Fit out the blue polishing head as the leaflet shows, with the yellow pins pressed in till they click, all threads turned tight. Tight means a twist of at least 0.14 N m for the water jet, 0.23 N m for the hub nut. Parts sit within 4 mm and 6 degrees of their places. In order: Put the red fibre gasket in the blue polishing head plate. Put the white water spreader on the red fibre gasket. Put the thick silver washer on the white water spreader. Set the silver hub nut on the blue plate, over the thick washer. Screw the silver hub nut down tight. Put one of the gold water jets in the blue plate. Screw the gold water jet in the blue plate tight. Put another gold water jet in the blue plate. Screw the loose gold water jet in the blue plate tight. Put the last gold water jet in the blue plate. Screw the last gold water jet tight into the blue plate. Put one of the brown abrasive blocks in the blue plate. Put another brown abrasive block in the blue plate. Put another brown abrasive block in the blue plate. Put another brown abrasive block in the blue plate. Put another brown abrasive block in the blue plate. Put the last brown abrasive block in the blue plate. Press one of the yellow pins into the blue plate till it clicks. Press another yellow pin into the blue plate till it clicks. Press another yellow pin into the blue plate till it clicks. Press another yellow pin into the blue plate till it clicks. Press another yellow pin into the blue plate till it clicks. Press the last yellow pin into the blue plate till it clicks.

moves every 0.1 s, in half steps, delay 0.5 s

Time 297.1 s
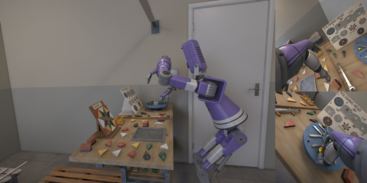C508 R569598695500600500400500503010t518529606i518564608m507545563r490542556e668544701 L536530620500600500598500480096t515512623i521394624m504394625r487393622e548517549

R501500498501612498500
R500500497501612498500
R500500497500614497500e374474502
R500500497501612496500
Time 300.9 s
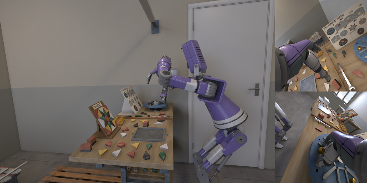C508 R569598695500600500473500404019t517524607i517570608m507544574r490540566e643539706 L536530621500600500598500480096t515512623i521394624m504394625r487393622e548517550

R503502500501390498500e438488483
R503502500503388500500
R503500500503386500500
R503500500503394500500e485488494
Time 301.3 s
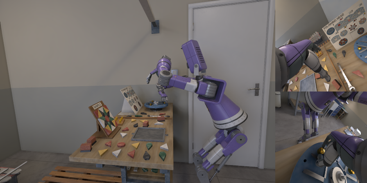C508 R569598694499600499550500414019t517524607i517570608m507544574r490540566e624536704 L536530620500600500598500480096t515512623i521394624m504394625r487393622e548517550

R502500501500428500500
R500500500500470500500
hold
hold
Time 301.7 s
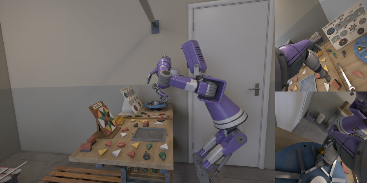C508 R570598694500600500597500475019t517524607i517570608m507544574r490540566e614535701 L536530620500600500598500480096t515512623i521394624m504394625r487393622e548517550

Rt500502500i500498500
R500500500500502500500t501505500i501495500
hold
R500500500500502500500i500495500
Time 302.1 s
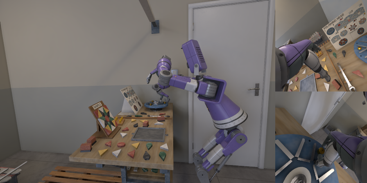C508 R570598694500600500600500508019t517524607i517570608m507544574r490540566e614533701 L536530621500600500598500480096t515512623i521394624m504394625r487393622e548517549

R500500500500502500500t499497499i500495500
R500500500500510500500t499498500i500499500
R499500502500546500500t500503498i501497498r500500499
R497500500500586500500t501509497i502493496m500500497r500500497
R497500500500608500500t501511496i502490495e521508508
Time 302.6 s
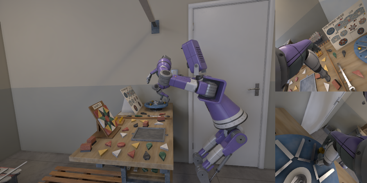C508 R570598694500600500600500507013t517527607i518566608m507544574r490540566e614533701 L536530620500600500598500480096t515512623i521394624m504394625r487393622e548517549

R497500500500610500500m500500497r500500497
R497498500500610500500t502511496i502488495m500500497r500500497
R499498502500612500500m500500497
R499500502500610500500m500500497r500500497e576506517
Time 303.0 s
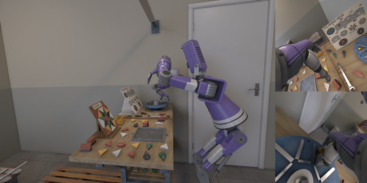C508 R570598694500600500599500484011t517527606i518564607m507544574r490540565e614535701 L536530620500600500598500480096t515512623i521394624m504394625r487393622e548517549

R499500502500610500500i501488494m500500497
R500500503500610500500m500500497r500501497
R502500501500610500500
R502500501500612500500m500501497r500501498
